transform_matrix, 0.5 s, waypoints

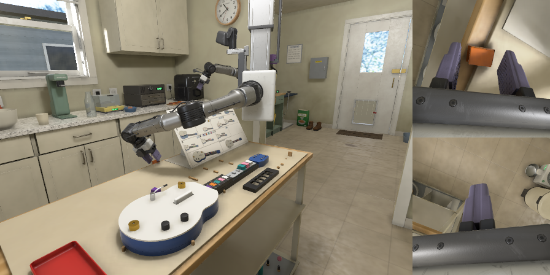R 479 -361 333, 52 2 -85, 10 -99 4, 0. L 496 451 33, -40 -35 -85, -92 16 37, 50. Base. Camera -44 1417 436, 25 -93 -27, -97 -25 -3
right matrix: 0.848 0.100 0.521 0.479 0.107 -0.994 0.017 -0.361 0.519 0.042 -0.854 0.333; gripper: 0.000
left matrix: -0.007 -0.915 -0.403 0.496 -0.924 0.160 -0.347 0.451 0.382 0.370 -0.847 0.033; gripper: 0.050
base: 0.000 0.000 0.000

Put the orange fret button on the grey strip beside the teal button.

left matrix: -0.007 -0.915 -0.403 0.496 -0.924 0.160 -0.348 0.450 0.382 0.370 -0.847 0.033; gripper: 0.000
